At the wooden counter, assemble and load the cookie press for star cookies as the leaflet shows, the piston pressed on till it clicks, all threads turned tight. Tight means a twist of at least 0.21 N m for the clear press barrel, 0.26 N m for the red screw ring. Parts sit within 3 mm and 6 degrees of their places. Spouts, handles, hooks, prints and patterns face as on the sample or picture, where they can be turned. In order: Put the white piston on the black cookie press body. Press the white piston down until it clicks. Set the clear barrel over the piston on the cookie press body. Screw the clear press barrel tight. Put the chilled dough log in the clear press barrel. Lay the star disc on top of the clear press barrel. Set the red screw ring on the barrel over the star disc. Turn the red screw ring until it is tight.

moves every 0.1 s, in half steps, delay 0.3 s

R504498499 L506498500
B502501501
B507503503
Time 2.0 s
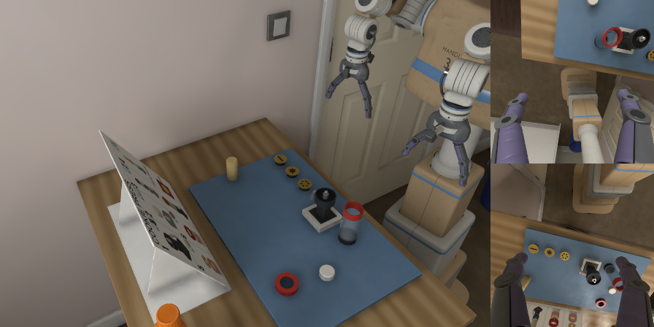C541 R574669510500600500566500425126t500426646i500574647e564582561 L609663432500600500434500575126t500575646i500426647e665580431

R503496500 B514505506
B521508510
R502498496 B527511513
B533513515
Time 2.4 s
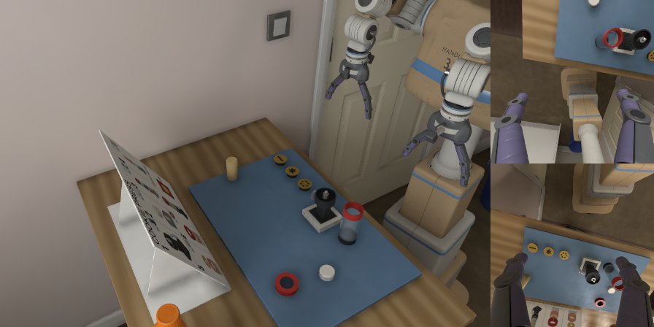C541 R573669507500600500566500425126t500426646i500574647e562582557 L608663429500600500433500575126t500575646i500426647e664580428

B537514517
B539515518
B539515519
B540516519
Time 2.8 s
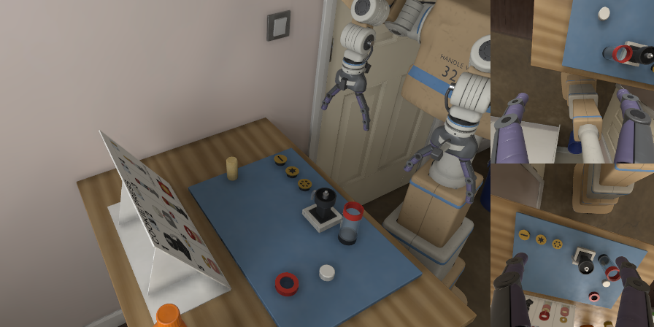C541 R567669489500600500570500428126t500426646i500574647e554582539 L605664413500600500430500572126t500575646i500426647e662580415

B537515517
B535514516
B531512515
B526510512
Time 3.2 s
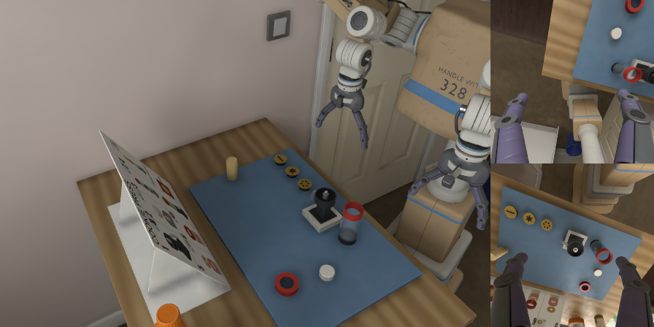C541 R560669468500600500573500432126t500426646i500574647e545582518 L603664394500600500427500568126t500575646i500426647e660580399

B519507509
B512504506
hold
hold
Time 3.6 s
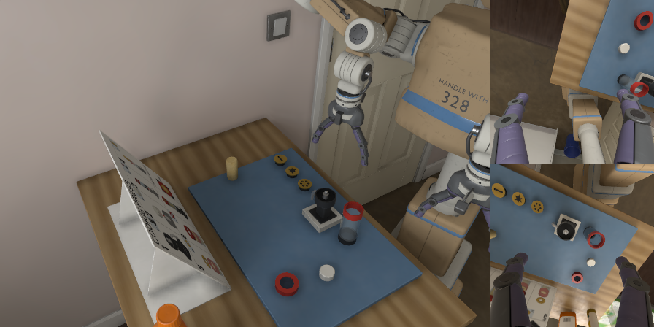C541 R557669453500600500576500435126t500426646i500574647e540582503 L602664380500600500424500565126t500575646i500426647e659580388

hold
hold
hold
hold
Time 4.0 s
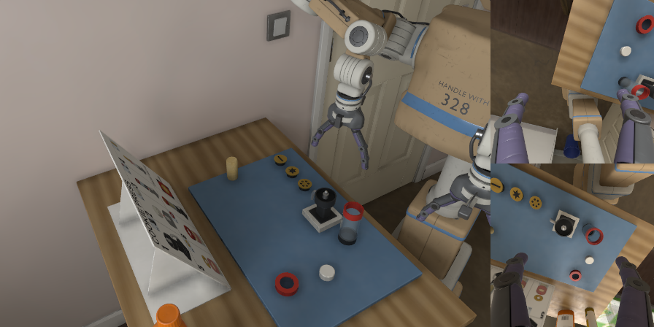C541 R557669453500600500576500435126t500426646i500574647e539582501 L602663380500600500424500565126t500575646i500426647e659580387

hold
hold
R504496502t500501500i500499500
R503496492500496500500t500512500i500488500
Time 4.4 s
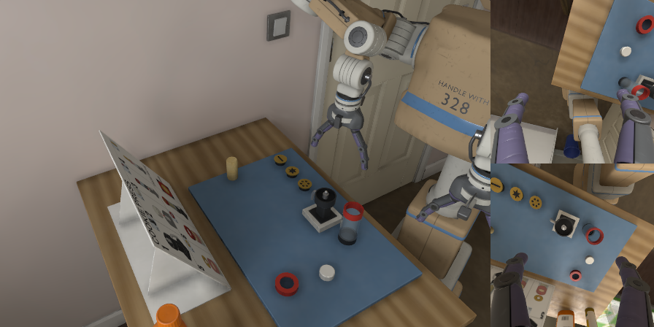C541 R556670452500600500576500435126t500426646i500574647e539582501 L602664379500600500424500565126t500575646i500426647e658580387

R502500479500488500500
R498516463497478500500t500510499i500490499
R496534449497470500500t500507499i500490499
R494550445497466500500t500506500i500489500
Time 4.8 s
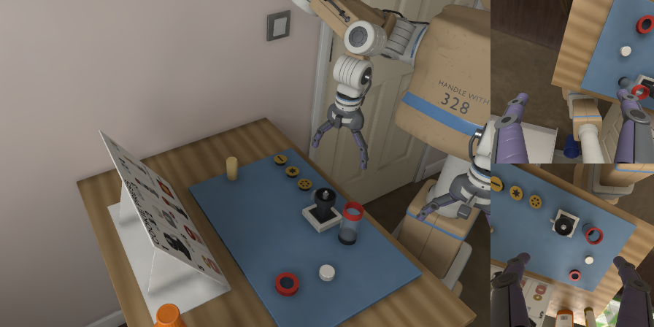C541 R556670450500600500578500438112t500435647i500564647e540582499 L602663380500600500424500565126t500575646i500426647e658580387

R494558447497464500500t500506500i500488500
R496562449494462500500t500506500i500488500
R496564452494462500500t500507500i500488500
R496566452493460501500t500508500i500488500
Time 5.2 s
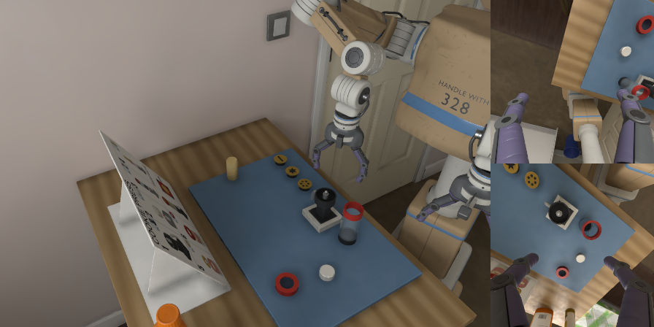C541 R554679439501600499591498458092t500443646i500552647e540588489 L602664379500600500424500565126t500575646i500426647e658580387

R497566453494460503500t500508500i500495500e513540449
R497566453494462503500t500508500i500495500e516542450
R497566456496462501500t500508500i500496500
R497566456494462500500t500508500e511560459
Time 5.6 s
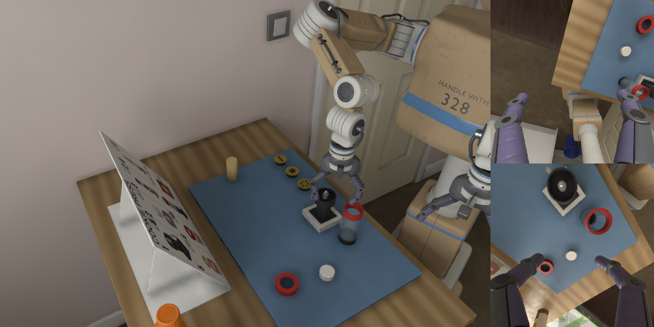C541 R553694429502600496599497485070t500453646i500539647e541597479 L602663380500600500424500565126t500575646i500426647e658580387

R496568457493462501500t500503500i500493499e512564464
R496570457493462501500t500514498i500476495e514572465
R495568460494462503500t500505499i500494499e521572464
R498566463494464503500t500501500i500506501e524568464
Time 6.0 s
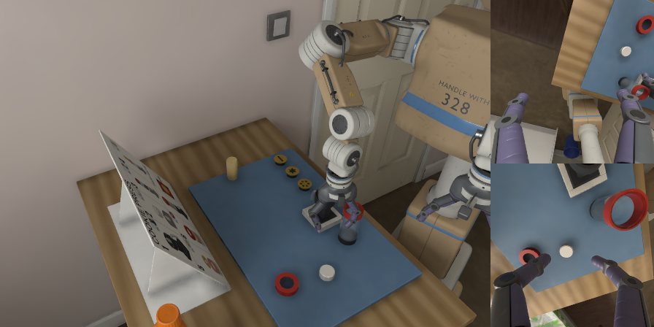C541 R552708419504600494599497512056t500462646i500535646e544608470 L602664379500600500424500565126t500575646i500426647e658580387

R499564467494466503500t500495501e529564470
R499544479494476503500e520548481
R500528489497484503500e517536486
R502512496
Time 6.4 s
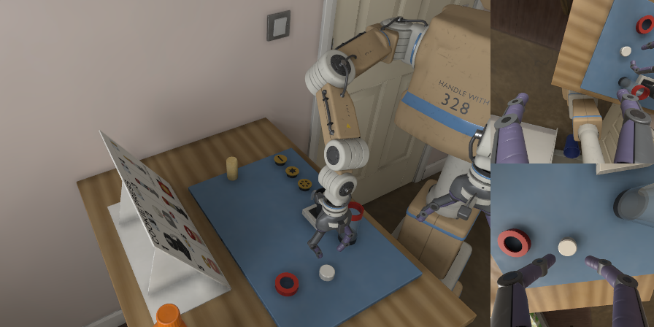C541 R550723411505600492593498538049t500466646i500531646e549622463 L602664379500600500424500565126t500575646i500426647e658580387

R504504502499498501500i500501500
R503496503
hold
hold
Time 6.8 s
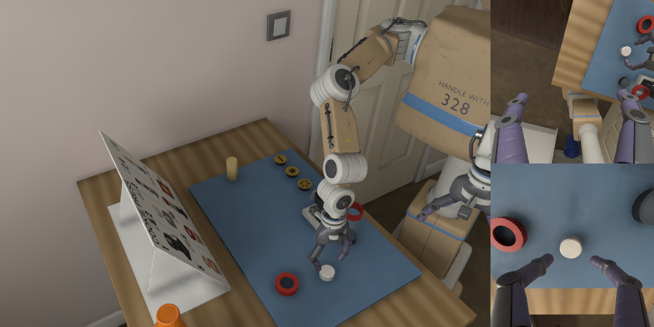C541 R550727409504600491590500544053t500464646i500534646e550626462 L602663379500600500424500565126t500575646i500426647e658580387

hold
R506496503
R506494503
R504494504
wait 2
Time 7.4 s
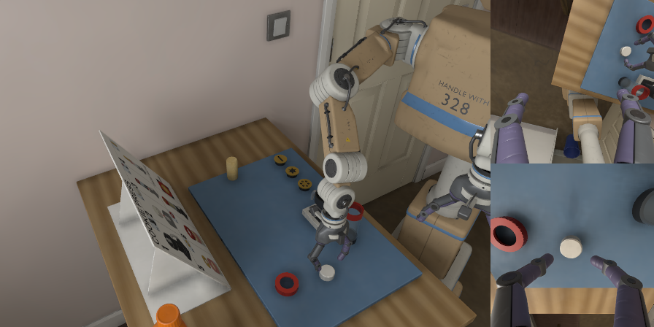C541 R550727409504600491590500544054t500464646i500535646e550626462 L602663379500600500424500565126t500575646i500426647e658580387

hold
R501506501
R501518501
R500534500
R501542501
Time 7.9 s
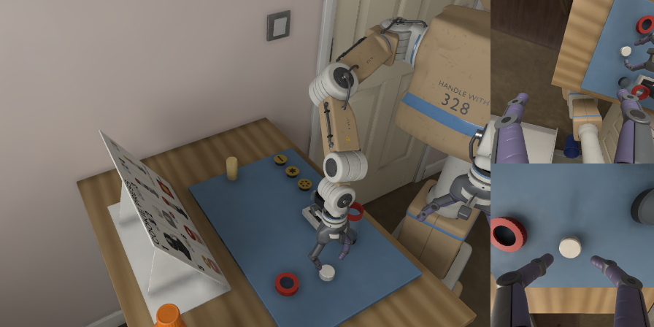C541 R550727410504600491590500544054t500464646i500535646e550626462 L602663379500600500424500565126t500575646i500426647e658580387

R501536501
R501522501
R503510503
hold
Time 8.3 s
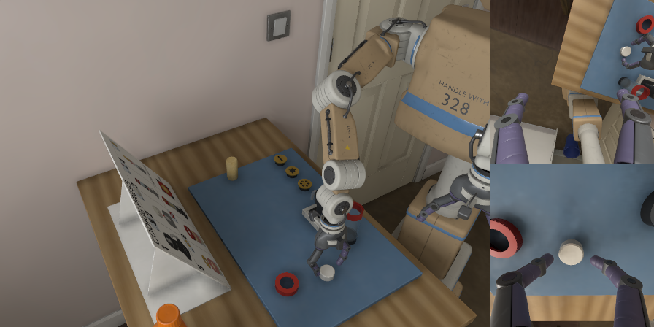C541 R550734409505600491590500544054t500464646i500535646e553632461 L602663379500600500424500565126t500575646i500426647e658580387

hold
hold
Rt500505500i500495500
hold
